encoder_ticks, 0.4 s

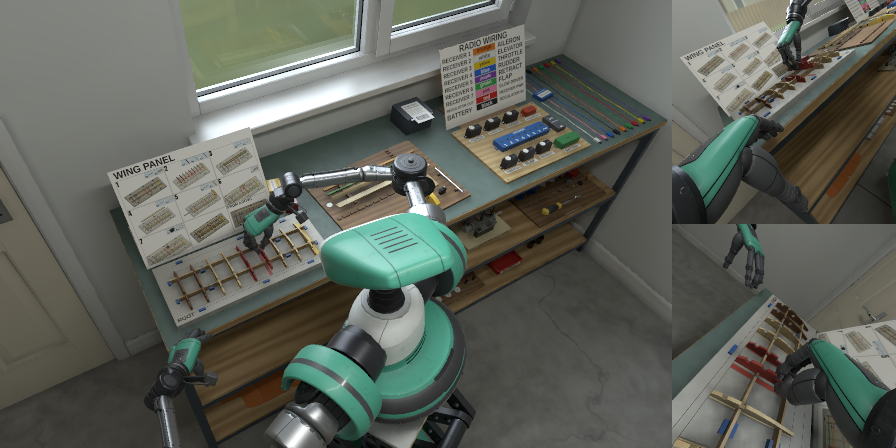R joints 91 59 -86 105 101 -49 -23, 516 -128 920, 4 7 -100, 45 89 8, 0, tips 15 39 125, 25 52 126, 6 53 126, -10 43 56, -22 42 51. L joints 48 85 -58 118 124 -36 -42, 423 205 873, -4 -36 -93, -62 74 -26, 96, tips 15 12 123, 21 -106 124, 4 -106 125, -13 -107 122, -28 -104 102. Torso joints 222. Base. Camera -156 567 2106, 34 -57 -75, -84 -55 4
3083,2721,1071,3246,3193,1485,1784,0,15,39,125,25,52,126,6,53,126,-10,43,56,-22,42,51,2599,3017,1389,3391,3462,1638,1565,96,15,12,123,21,-106,124,4,-106,125,-13,-107,122,-28,-104,102,222,0,0,2048

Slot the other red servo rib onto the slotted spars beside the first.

3079,2718,1057,3254,3146,1501,1822,0,18,57,119,21,43,122,5,45,121,-10,44,56,-21,42,51,2599,3017,1389,3391,3461,1638,1565,96,15,12,123,21,-106,124,4,-106,125,-13,-107,122,-28,-104,102,222,0,0,2048
